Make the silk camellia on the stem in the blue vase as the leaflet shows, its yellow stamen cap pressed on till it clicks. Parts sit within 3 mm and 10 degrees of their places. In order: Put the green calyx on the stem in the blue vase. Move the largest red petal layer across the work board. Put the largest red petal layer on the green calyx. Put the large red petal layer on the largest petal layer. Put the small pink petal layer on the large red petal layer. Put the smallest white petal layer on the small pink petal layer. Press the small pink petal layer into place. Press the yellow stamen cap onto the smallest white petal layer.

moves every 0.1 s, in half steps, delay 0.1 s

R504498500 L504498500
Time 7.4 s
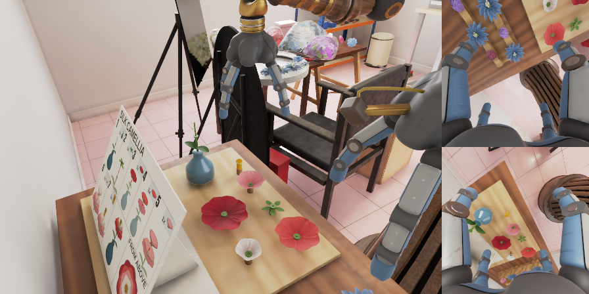C534 R521593438500600500569500428195t500390679i609500679m500609679r391500679e616542478 L563576316500600500431500572196t500610679i610500679m500390679r390500679e636513390

R505498488t500506500i494500500m500494500r506500500 L512498493
R508496469500498500500t500512500i489500500m500489500r511500500 L523498480
R513496453500494500500t500511500i489500500m500489500r511500500 L538500465
R514498445500492500500t500509500i489500500m500489500r511500500 L550500450
R514500443500490502500t500506500i489500500m500489500r511500500 L556500444
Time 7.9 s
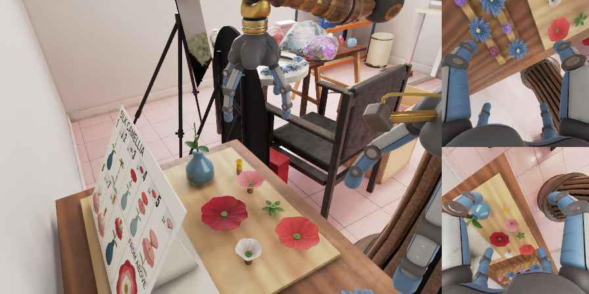C534 R522592432501600500570500429178t500401679i599500679m500599679r401500679e615543476 L567576312500600500431500572196t500610679i610500679m500390679r390500679e636514389

R514504443500490502500t500505500i489500500m500489500r511500500 L556498444
R514508445500488500500t500505500i489500500m500489500r511500500 L547498456
R512512445500488500500t500507500i489500500m500489500r511500500 L534500469
R512518447500486500500t500508500i489500500m500489500r511500500 L521498482
R512524449498486500500t500508500i489500500m500489500r511500500
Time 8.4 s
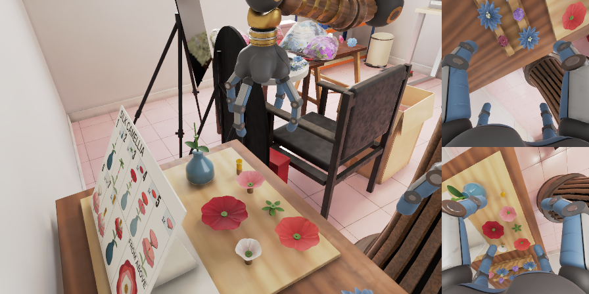C534 R525595415500600501578500438149t500412679i581500679m500581679r419500679e611544471 L580576298500600500431500572196t500610679i610500679m500390679r390500679e638519383

R510528451498486500500t500508500i489500500m500489500r511500500
R511530453500486500500t500509500i489500500m500489500r511500500
R511534455500486502500t500509500i488500500m500488500r512500500
R513536457498488502500t500509500i488500500m500488500r512500500
R511538459498488500500t500509500i488500500m500488500r512500500
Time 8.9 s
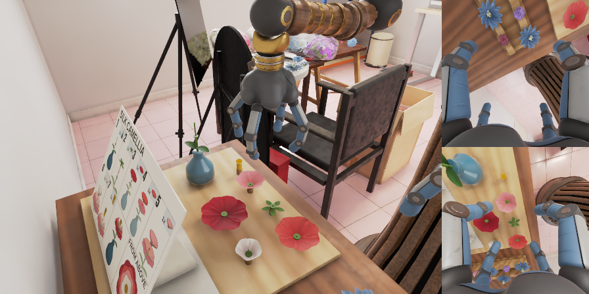C534 R527604402500600501586500449119t500426679i564500679m500564679r436500679e609545466 L580576298500600500431500572196t500610679i610500679m500390679r390500679e638519383

R511538461500488500500t500511500i487500500m500487500r513500500
R509540461500488502500t500512500i487500500m500487500r513500500
R509542463498490502500t500512500i487500500m500487500r513500500
R509542465498490500500t500513500i494500500m500494500r506500500
R510544467500492502500t500513499i495500499m500495499r505500499
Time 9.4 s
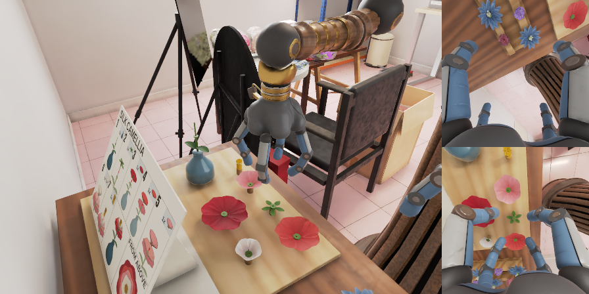C534 R529615392500600500591500458086t500441679i547500679m500547679r453500679e607547461 L580576298500600500431500572196t500610679i610500679m500390679r390500679e638519383

R508542473500494502500t500513499
R507538483t500507498i486500496m500486496r514500496
R503524492t500501500i499500500m500499500r501500500
R504508500t500502499i497500499m500497499r503500499
Rt500512496i487500495m500487495r513500495
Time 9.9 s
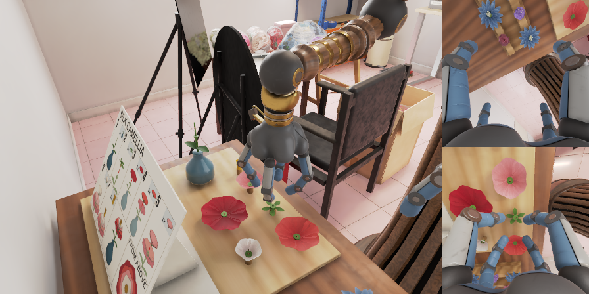C534 R530626386500600500593500462062t500456678i538500677m500538678r462500678e607548456 L580576298500600500431500572196t500610679i610500679m500390679r390500679e639519383

R502498502t500501501i503500501m500503501r497500501
Rt500501500i499500500m500499500r501500500
Rt500495503i510500504m500510504r490500504
Rt500498501i506500502m500506502r494500502
hold
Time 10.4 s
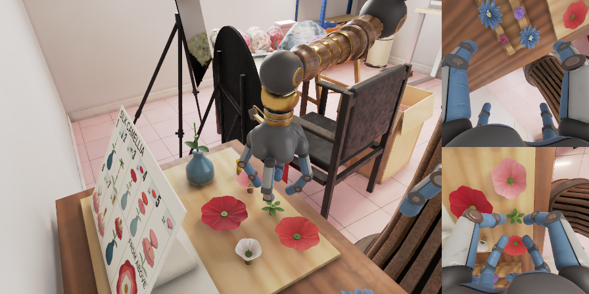C534 R530626386500600500593500462059t500459678i538500678m500538678r462500678e607548456 L580576298500600500431500572196t500610679i610500679m500390679r390500679e638519383

R506496502 L506498500
hold
R504496500
hold
hold
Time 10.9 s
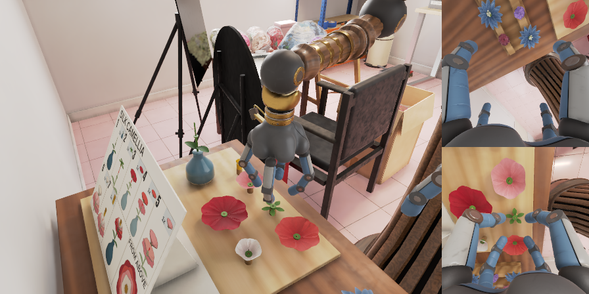C534 R530626386500600500593500462063t500458679i542500679m500542679r458500679e607548457 L581575298500600500431500572196t500610679i610500679m500390679r390500679e639519383

R502520500
R502542502
R502558502
R502564502
R504552500
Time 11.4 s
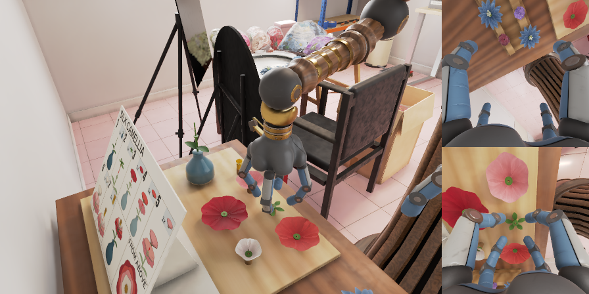C534 R530636386500600500593500462063t500458679i542500679m500542679r458500679e607548455 L580576297500600500431500572196t500610679i610500679m500390679r390500679e639519383

R504532500
R504514502
hold
hold
Rt500502500i497500500m500497500r503500500
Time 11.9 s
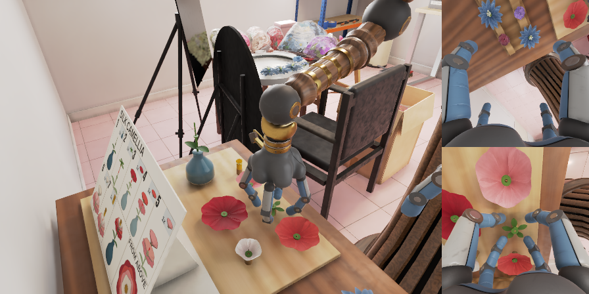C534 R530643386500600500593500462063t500458679i542500679m500542679r458500679e608549452 L580576297500600500431500572196t500610679i610500679m500390679r390500679e639519383

R502498500t500505500i495500500m500495500r505500500
Ri495500500m500495500r505500500
Rt500504500i495500500m500495500r505500500
Rt500505500i495500500m500495500r505500500
Rt500499500i495500500m500499500r502500500
Rt500502499i497500498m500496498r503500498
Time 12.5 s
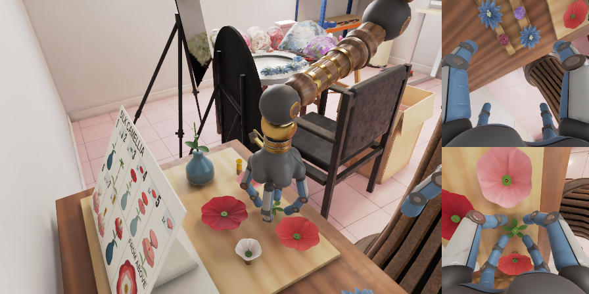C534 R530643386500600500593500462053t500464679i536500679m500537680r464500680e608549452 L580576297500600500431500572196t500610679i610500679m500390679r390500679e639519383

Ri496500498m500495498r505500498
Rt500503499i497500498
Rr504500499
hold
hold
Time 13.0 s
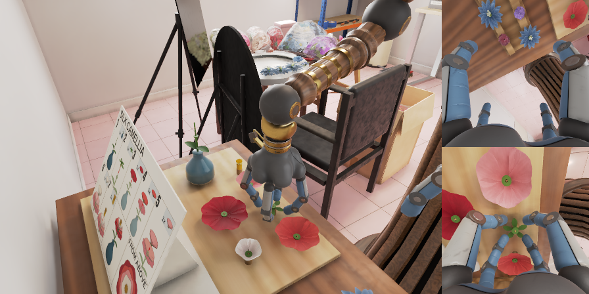C534 R530643386500600500593500462052t500464679i535500679m500536679r465500679e608549452 L580576297500600500431500572196t500610679i610500679m500390679r390500679e639519383

R504486500
R502470500
R494452506
R487438513
R478422522
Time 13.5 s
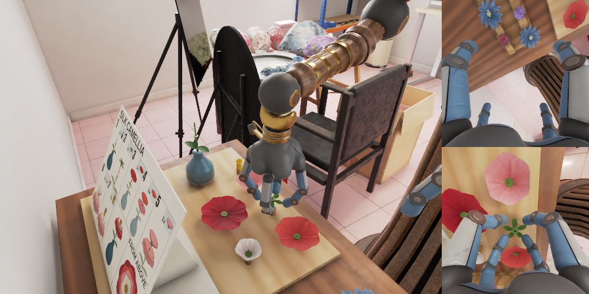C534 R529635387500600500593500462051t500464679i534500678m500535679r465500679e608548454 L580576297500600500431500572196t500610679i610500679m500390679r390500679e639519383

R468410528
R462406533
R458408535
R457412537
R455414539i498499499m499498499r503501499
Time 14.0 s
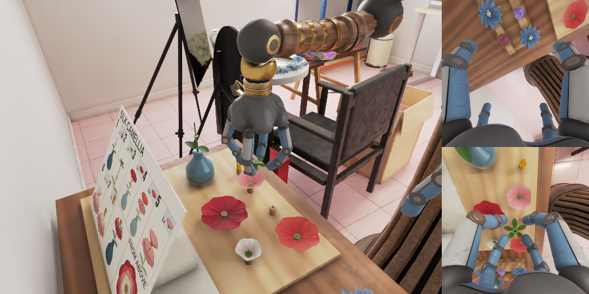C534 R519611395500600500593500462051t500464679i534500678m500535679r465500679e605547456 L580576297500600500431500572196t500610679i610500679m500390679r390500679e639519383

R451418542
R445422546
R440428551m500498499
R436436553t500502499i499500500e431466537
R430448555r503500499e434464533
